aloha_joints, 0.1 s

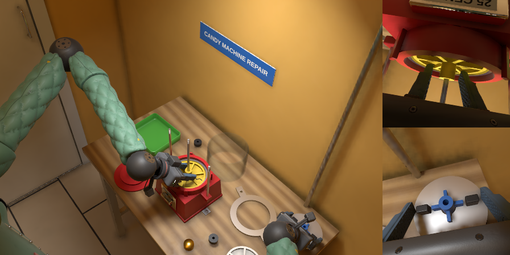R joints 87 63 -99 111 38 -53 -110, 869 -361 26, 76 0 -64, -1 -100 0, 109. L joints 104 33 -104 133 43 -82 -80, 666 -6 133, 75 -11 -65, 14 99 0, 44. Torso joints 444. Base. Camera 206 -578 1121, 44 53 -73, 77 -63 1
[1.814, 0.576, -1.819, 2.320, 0.757, -1.426, -1.398, 0.40, 1.525, 1.092, -1.721, 1.938, 0.660, -0.923, -1.928, 0.99, 0.444, 0.000, 0.000, 0.000]

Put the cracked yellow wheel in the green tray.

[1.817, 0.573, -1.822, 2.321, 0.756, -1.432, -1.400, 0.10, 1.525, 1.091, -1.721, 1.937, 0.660, -0.924, -1.928, 0.99, 0.444, 0.000, 0.000, 0.000]
